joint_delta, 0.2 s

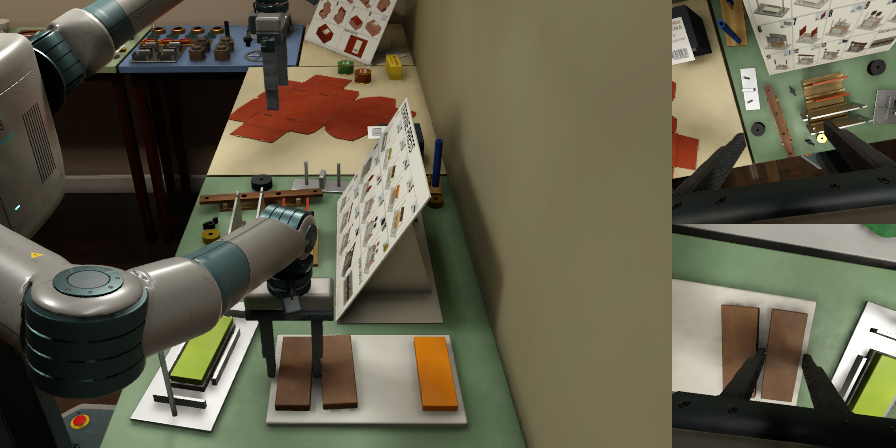R joints 91 36 -106 107 -94 75 -22, 575 -171 26, 0 0 -100, -100 -5 0, 59. L joints 121 62 -100 116 110 -98 55, 492 348 291, 0 0 -100, 0 -100 0, 128. Torso joints 722. Base. Camera 694 -874 758, -6 84 -54, 100 6 -1

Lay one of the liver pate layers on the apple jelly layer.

R501501499504495499504498 B500500500
